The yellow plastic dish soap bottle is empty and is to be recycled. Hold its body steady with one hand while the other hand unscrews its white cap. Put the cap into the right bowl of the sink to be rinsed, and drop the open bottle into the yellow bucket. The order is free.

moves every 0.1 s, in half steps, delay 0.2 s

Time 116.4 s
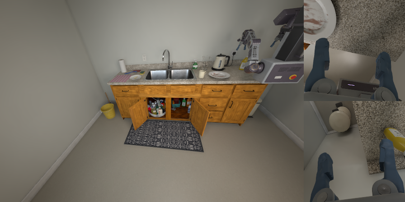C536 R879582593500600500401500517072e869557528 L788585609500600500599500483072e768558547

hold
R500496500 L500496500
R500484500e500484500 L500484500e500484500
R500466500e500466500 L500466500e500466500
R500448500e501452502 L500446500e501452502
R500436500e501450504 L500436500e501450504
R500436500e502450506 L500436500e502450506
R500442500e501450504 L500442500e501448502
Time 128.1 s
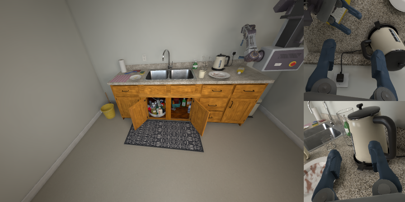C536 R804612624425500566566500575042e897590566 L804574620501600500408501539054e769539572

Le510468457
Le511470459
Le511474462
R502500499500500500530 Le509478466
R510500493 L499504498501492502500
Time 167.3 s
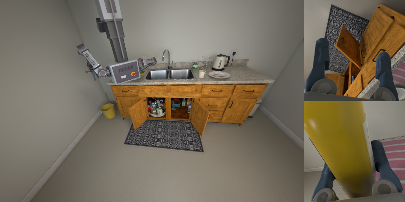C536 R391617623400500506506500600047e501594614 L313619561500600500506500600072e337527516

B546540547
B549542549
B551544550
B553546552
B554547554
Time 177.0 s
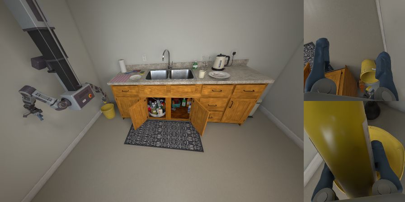C536 R232782679457564563582500557047e262690622 L167684461500600500430500571072e215591448

R500554500e499556498 L500554500e500554500
R500554500e499554498 L500554500e500554500
R500552500e500552500 L500552500e500554500
R500550500e499550503 L500552500e501552502
R500552500e501550502 L500552500e500552500
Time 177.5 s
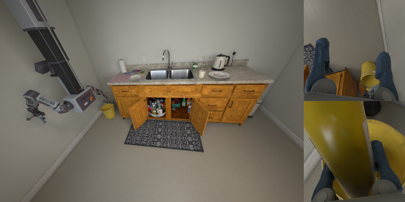C536 R232793679457564563582500557047e262702622 L167696461500600500430500571072e215602448

R500554500e500554500 L500554500e500554500
R500554500e500554500 L500554500e500554500
R500552500e501552502 L500552500e500554500
R500552500e501552502 L500552500e500554500
R500550500e501548504 L498550501e503552501
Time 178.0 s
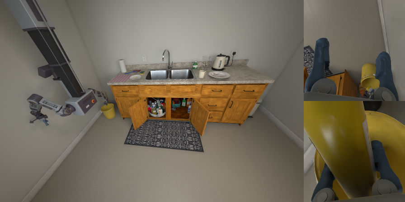C536 R232804679457564563582500557047e262712622 L167706461500600500430500571072e215613448

R500546500e499542510 L500546500e506552501
R500538500e502534513 L500538500e507546500
R501528502e502526511 L500530500e507536500
R501520502e501520504 L501520502e503524501
R500512500e500512500 L500512500
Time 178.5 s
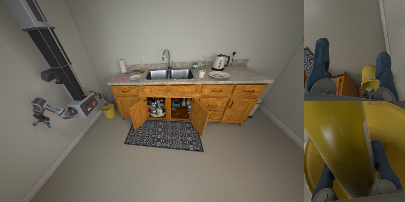C536 R232814679457564563582500557047e262722624 L167716461500600500430500571072e216624448

L500506500
hold
hold
R500502500500500500525
hold
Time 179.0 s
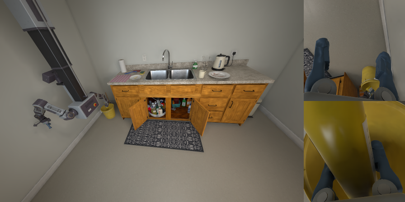C536 R232816679457564563582500557047e263724624 L167719461500600500430500571072e216627448

hold
hold
hold
hold
R500500500
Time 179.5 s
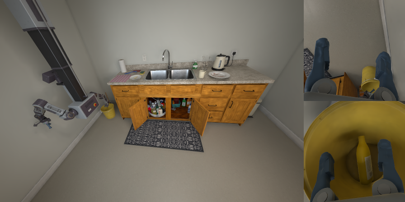C536 R232816679457564563582500557071e262724624 L167719461500600500430500571072e216627448

R498492504504500502500
R495480508509500506500
R491462515518500512500
R485446522526500519500
R483436525533500521500
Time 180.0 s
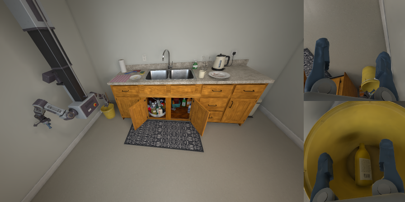C536 R232815680455562565582500557072e263724624 L167719461500600500430500571072e216627448

R481430526534500523500
R482438524530500521500
R487448520524500518500
R492468513518500512500
hold
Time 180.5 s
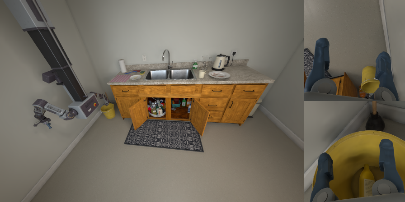C536 R228802685448541575582500557072e264723625 L167719461500600500430500571072e216627448

R498494501
hold
R500498500500500500500
R500500500
hold
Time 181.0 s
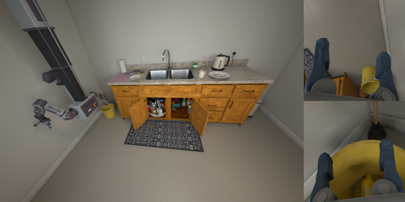C536 R228799686447534578582500557072e264724624 L167719461500600500430500571072e216627448

hold
hold
hold
hold
hold
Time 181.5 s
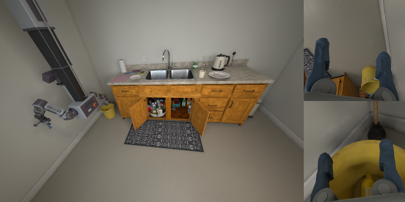C536 R228799686447534578582500557072e264724625 L167719461500600500430500571072e216627448

hold
hold
hold
hold
hold
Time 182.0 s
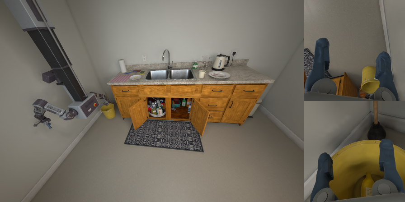C536 R228799686447534578582500557072e264724625 L167719461500600500430500571072e216627448

done
